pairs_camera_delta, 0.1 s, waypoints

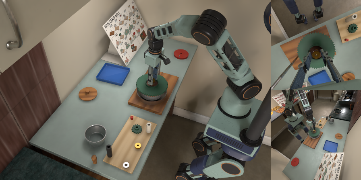R 92 -61 1349, -1 70 72, -53 60 -60, 39. Base. Camera 1070, 0 -70 -72

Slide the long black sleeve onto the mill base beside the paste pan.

position x=-1 y=-10 z=-12 rotation rx=+0.1 ry=+0.2 rz=-0.3 | base forward=+0 left=-1 turn_left=+0.0
